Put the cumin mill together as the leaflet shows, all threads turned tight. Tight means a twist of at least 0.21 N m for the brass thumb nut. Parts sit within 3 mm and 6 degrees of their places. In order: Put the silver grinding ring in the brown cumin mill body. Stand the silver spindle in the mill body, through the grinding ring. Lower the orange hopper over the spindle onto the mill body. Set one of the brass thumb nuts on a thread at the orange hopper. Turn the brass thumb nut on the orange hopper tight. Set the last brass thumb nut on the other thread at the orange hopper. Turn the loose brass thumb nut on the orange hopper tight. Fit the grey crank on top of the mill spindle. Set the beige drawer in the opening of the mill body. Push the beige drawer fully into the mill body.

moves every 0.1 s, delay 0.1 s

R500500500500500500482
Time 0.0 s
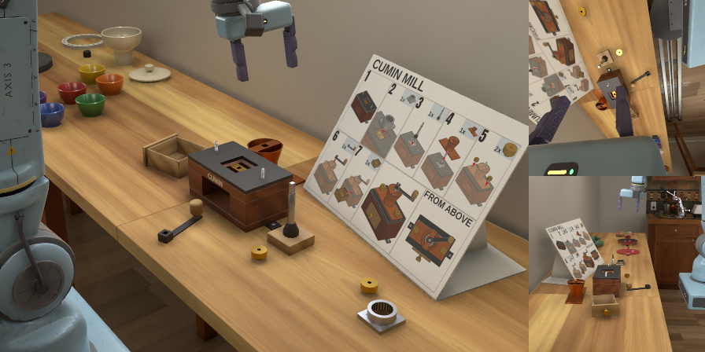C527 R493587491513599495413510451072e428526437

R502503498
R506508495499500500500
R512516490497499499500
R517523486495498498500
R522530482494497498500
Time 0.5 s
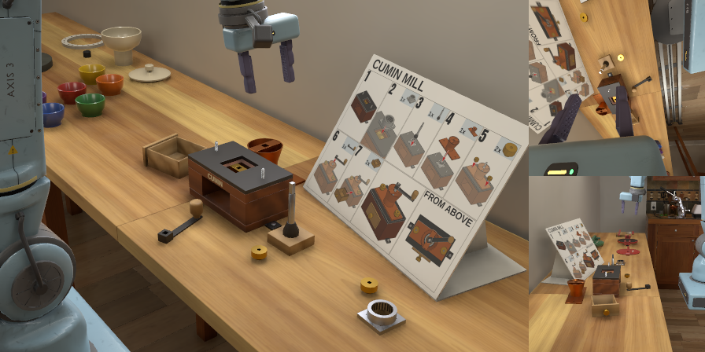C527 R497592488515599493414509450054e430526438

R527536478493497498500
R530539475492498498500
R530540475492498497500
R529539476493497497500
R529539476493497497500
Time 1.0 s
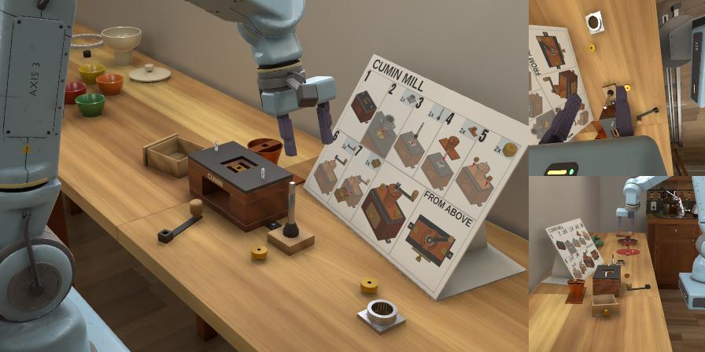C527 R512612476519596480417505445054e440528444

R530539475493497497500
R530539476493497497500
R530539475492498496500
R529539476492498496500
R527536478494498496500
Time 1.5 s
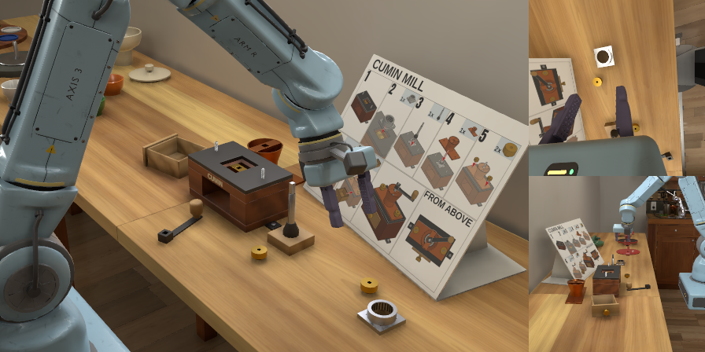C527 R529634462526591468420501440054e457534453

R524531481495498497500
R518524485495498498500
R513517490497499498500
R507508495499499498500
hold
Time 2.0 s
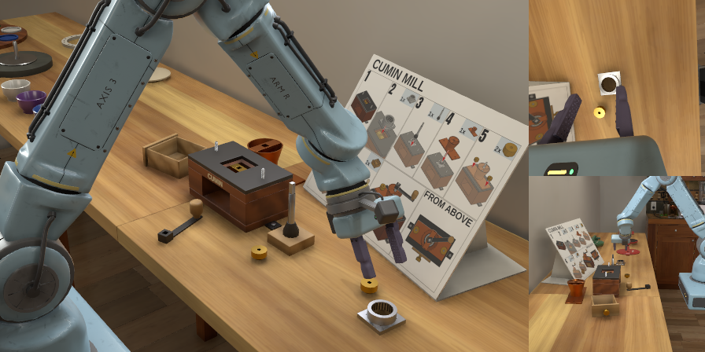C527 R539648454531587461422500438054e470542461

R500501500
hold
R500500500
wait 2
R500501500
R499507501
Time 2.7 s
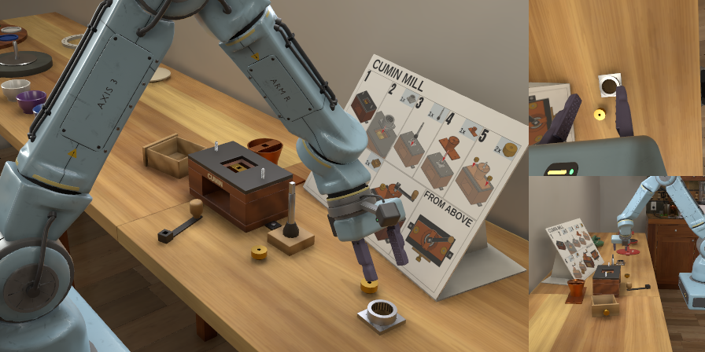C527 R540648454531587461422500437054e471543461

R498515502
R498524503499501500500
R498530503
R500529501500500500500
R502524497
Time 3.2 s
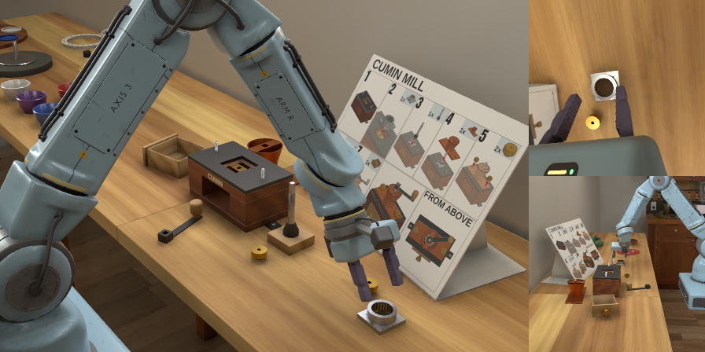C527 R539660455531586460422500438054e475548467

R504518496
R504512497500500500494
R504507498
R503503500
hold
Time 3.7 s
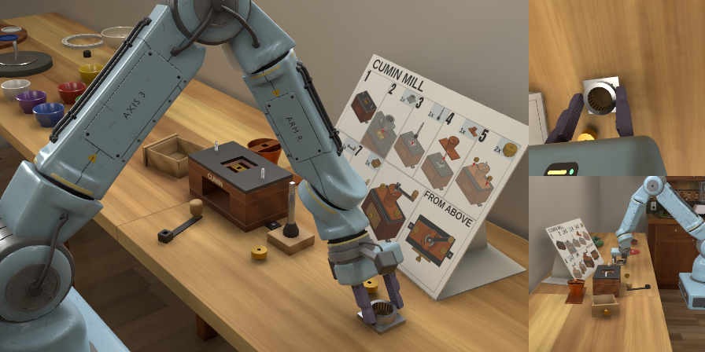C527 R541667454531586460422500438048e481554471

R501501500500500500460
R501501500500500500460
R501501500500500500460
R501501500500500500490
R501501500500500500490
